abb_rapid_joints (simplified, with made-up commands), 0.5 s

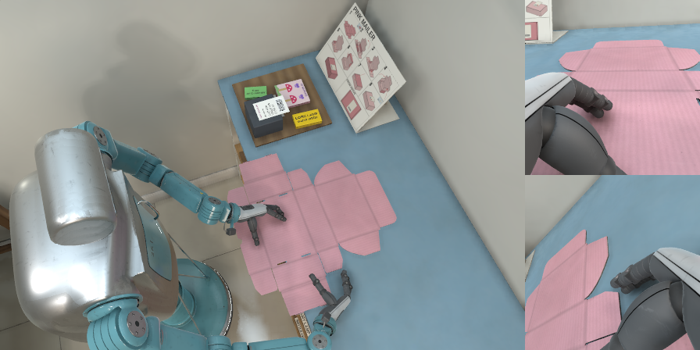R joints 28 17 3 56 83 -60 20, 569 -212 48, 8 98 -16, 89 -14 -44, 96, tips 15 -12 123, 21 101 126, 4 106 125. L joints 18 16 -55 103 -20 -59 102, 451 -2 18, 30 -54 -78, -91 -40 -8, 96, tips 16 12 123, 21 -106 124, 5 -107 125. Torso joints 390. Base. Camera 329 -442 1354, 11 43 -90, 94 -33 -4
T_ROB_R: MoveAbsJ [28.2,16.8,2.6,55.8,82.6,-60.1,19.7], v10, fine, tool0;
T_ROB_R: g_MoveTo 96.0;
T_ROB_R: Set_thumb [14.9,-12.4,122.9];
T_ROB_R: Set_index [21.2,101.3,125.6];
T_ROB_R: Set_middle [4.2,106.3,125.4];
T_ROB_L: MoveAbsJ [17.8,16.1,-55.3,102.8,-20.2,-58.9,101.7], v10, fine, tool0;
T_ROB_L: g_MoveTo 96.0;
T_ROB_L: Set_thumb [15.6,12.2,123.1];
T_ROB_L: Set_index [21.0,-105.9,124.1];
T_ROB_L: Set_middle [4.5,-107.3,125.0];
Set_torso [389.7];
Set_base [0.0,0.0,0.0];

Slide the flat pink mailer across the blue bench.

T_ROB_R: MoveAbsJ [28.3,16.8,2.6,55.7,82.6,-60.1,19.6], v10, fine, tool0;
T_ROB_R: g_MoveTo 95.9;
T_ROB_R: Set_thumb [15.1,-11.6,122.9];
T_ROB_R: Set_index [21.5,105.2,124.2];
T_ROB_R: Set_middle [4.2,105.7,125.3];
T_ROB_L: MoveAbsJ [14.8,15.9,-56.2,100.9,-32.1,-53.6,107.5], v30, fine, tool0;
T_ROB_L: g_MoveTo 95.6;
T_ROB_L: Set_thumb [13.6,12.2,123.1];
T_ROB_L: Set_index [21.0,-105.5,124.2];
T_ROB_L: Set_middle [2.6,-104.4,125.6];
Set_base [0.0,-0.1,0.0];
